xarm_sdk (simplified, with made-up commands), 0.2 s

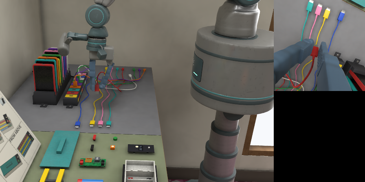R 552 145 102, 4 12 -99, 100 5 5, 14. Base. Camera 444 1160 539, -4 -91 -40, -100 2 4
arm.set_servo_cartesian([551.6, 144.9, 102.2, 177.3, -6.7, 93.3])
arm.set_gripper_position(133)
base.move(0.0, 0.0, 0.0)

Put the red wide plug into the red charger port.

arm.set_servo_cartesian([564.0, 132.3, 105.9, 177.9, 3.2, 93.3])
arm.set_gripper_position(74)
base.move(0.1, -0.1, 0.0)
